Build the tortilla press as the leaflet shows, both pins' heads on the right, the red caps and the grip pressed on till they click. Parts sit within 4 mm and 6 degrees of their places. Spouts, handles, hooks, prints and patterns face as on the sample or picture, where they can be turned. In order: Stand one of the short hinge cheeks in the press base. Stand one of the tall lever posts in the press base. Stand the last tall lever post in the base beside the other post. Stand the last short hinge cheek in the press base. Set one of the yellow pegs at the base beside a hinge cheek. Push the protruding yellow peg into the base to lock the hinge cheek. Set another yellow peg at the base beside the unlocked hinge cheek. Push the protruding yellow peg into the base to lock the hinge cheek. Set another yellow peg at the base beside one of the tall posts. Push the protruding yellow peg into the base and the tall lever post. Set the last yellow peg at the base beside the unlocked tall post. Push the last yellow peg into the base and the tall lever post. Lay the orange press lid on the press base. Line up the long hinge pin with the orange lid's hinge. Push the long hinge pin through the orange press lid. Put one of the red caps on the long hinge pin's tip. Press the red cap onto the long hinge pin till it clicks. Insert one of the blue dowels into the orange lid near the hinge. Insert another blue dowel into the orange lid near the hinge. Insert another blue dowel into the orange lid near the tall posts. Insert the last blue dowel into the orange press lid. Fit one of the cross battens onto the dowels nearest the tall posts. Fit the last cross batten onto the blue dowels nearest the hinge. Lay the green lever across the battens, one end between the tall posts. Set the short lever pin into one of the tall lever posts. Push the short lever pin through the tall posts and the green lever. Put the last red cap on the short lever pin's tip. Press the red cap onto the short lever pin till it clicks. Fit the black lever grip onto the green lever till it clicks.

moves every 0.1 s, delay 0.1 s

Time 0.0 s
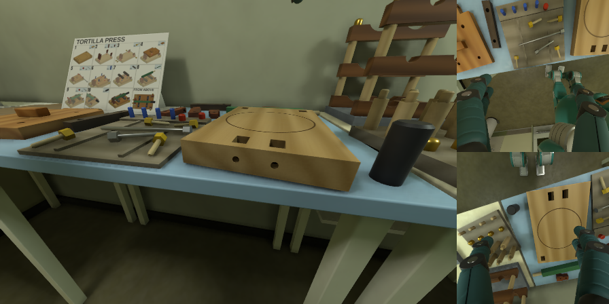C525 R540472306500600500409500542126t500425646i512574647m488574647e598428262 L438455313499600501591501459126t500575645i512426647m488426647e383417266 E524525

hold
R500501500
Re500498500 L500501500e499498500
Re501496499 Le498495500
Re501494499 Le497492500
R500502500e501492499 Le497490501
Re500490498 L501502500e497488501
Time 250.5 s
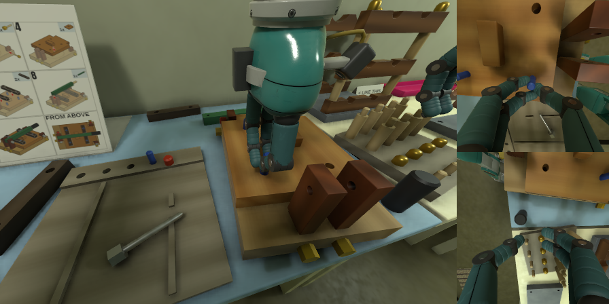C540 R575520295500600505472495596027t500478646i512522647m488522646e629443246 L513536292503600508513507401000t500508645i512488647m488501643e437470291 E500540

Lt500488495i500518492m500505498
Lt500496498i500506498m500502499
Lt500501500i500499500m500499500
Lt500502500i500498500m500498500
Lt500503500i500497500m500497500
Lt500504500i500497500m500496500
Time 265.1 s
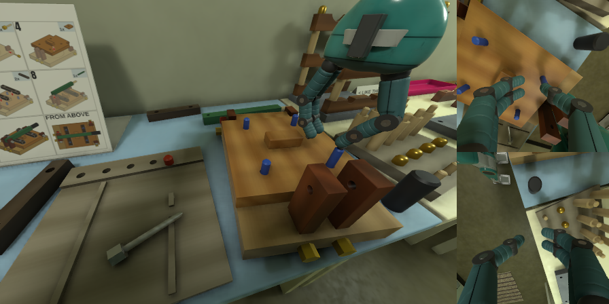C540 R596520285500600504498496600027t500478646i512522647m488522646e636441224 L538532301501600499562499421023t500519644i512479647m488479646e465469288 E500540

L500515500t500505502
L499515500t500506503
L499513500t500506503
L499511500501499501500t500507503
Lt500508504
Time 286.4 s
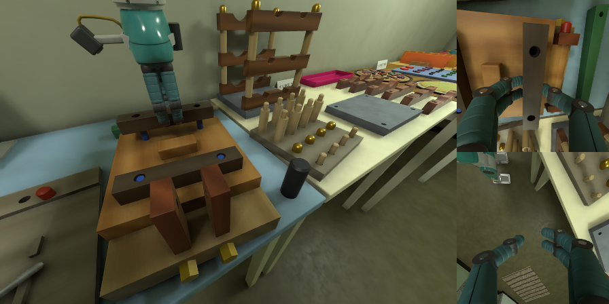C540 R596520285500600504498496600027t500478646i512522647m488522646e636441223 L471533320495599510462489592023t500519643i512479646m488479646e406472283 E500540

L501508500
L501510500i500537480m500537480
L500511500499501500500
L499512499
L499514499
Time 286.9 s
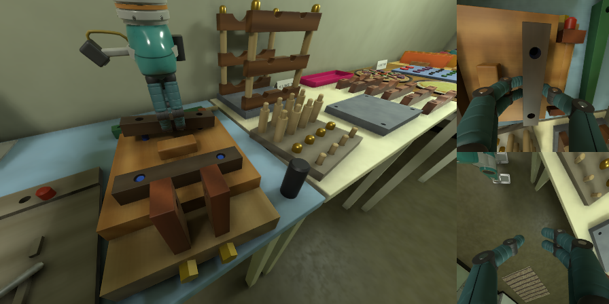C540 R596520285500600504498496600027t500478646i512522647m488522646e636441224 L472537320495599510463489592023t500519643i512479645m488480646e407474283 E500540

L499516499
L499515499500501500500
L499513499t500459473i500535483m500534483
hold
hold
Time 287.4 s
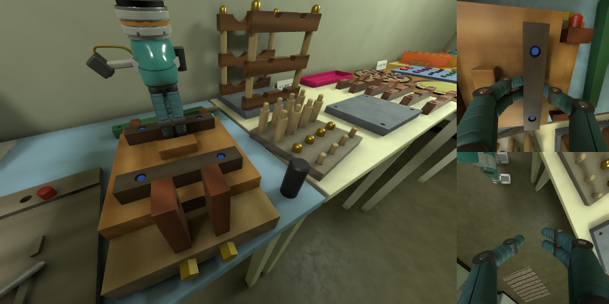C540 R596520285500600504498496600027t500478646i512522647m488522646e636441224 L472539320496599510463489592023t500520643i512480645m488480645e407475283 E500540

hold
L499505500t500467482i500527489m500526489
L499502500t500488495i500510497m500510497
L500501500t500501500i500499500m500499500
L500500499t500502500i500498500m500498500
L500495499t500502500i500497500m500497500
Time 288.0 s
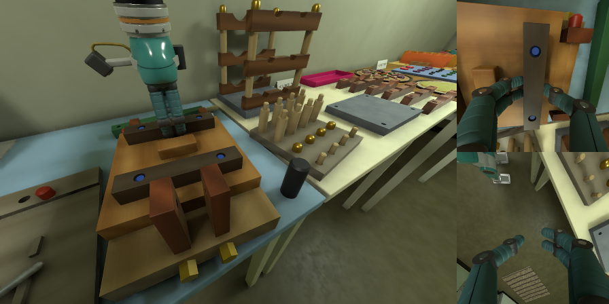C540 R596520285500600504498496600027t500478646i512522647m488522646e636441223 L471539319496599510463489592028t500523644i512478645m488478645e407475283 E500540

L499487500t500503500i500496500m500497500
L496476505500499500500t500507501i500494501m500493501
L490473513499499500500t500507501i500494501
L479485530498497499500i500495501m500495501
L469502544497494498500t500503501m500497501
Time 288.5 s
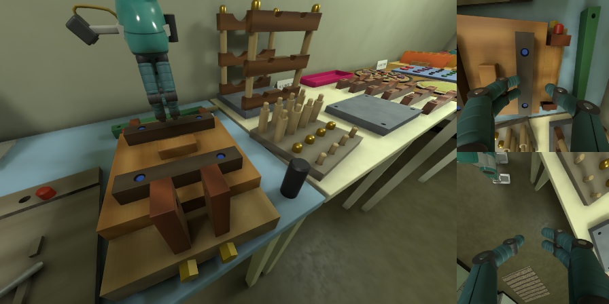C540 R596520285500600504498496600027t500478646i512522647m488522646e636441223 L465529329496600508460491591042t500530645i512471646m488471646e405470283 E500540

L465512550496493498500
L466515550496493498500
L469518546497493498500m500499500
L473522542498494499500
L480525530499497500500
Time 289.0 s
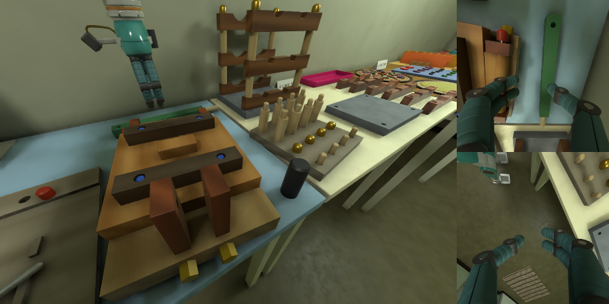C540 R596520285500600504498496600027t500478646i512522647m488522646e636441223 L449538351500600501449499586045t500532645i512470647m488470647e413474286 E500540

L489528517500499500500
L496522507
L499510502
hold
hold
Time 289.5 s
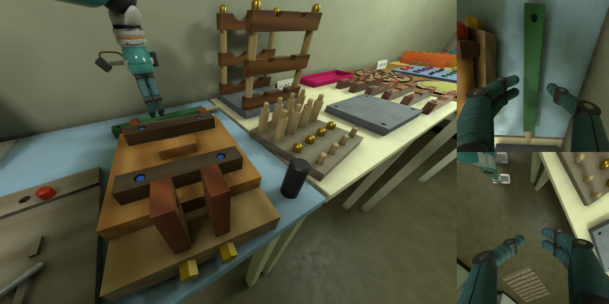C540 R596520285500600504498496600027t500478646i512522647m488522646e636441223 L446546355500600500448500586045t500532645i512470647m488469647e418477287 E500540

L500508498499500500500t500499500i500501500m500502500
L499516497t500496499i500503499
L500518497499499500500t500499500i500501500m500501500
L500515499
L500513500
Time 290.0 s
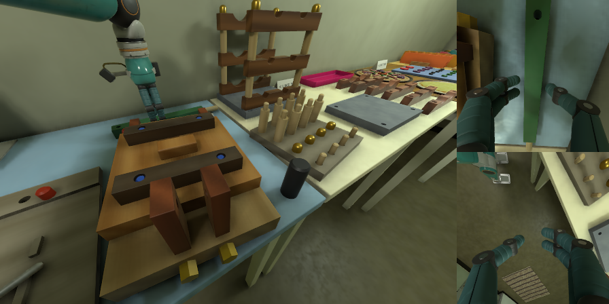C540 R596520285500600504498496600027t500478646i512522647m488522646e636441223 L446553354500600499448501585042t500530645i512471646m488471647e419481287 E500540

L500513500
L500508500
hold
hold
Lt500496500i500504500m500504500
Lt500495500i500505500m500505500
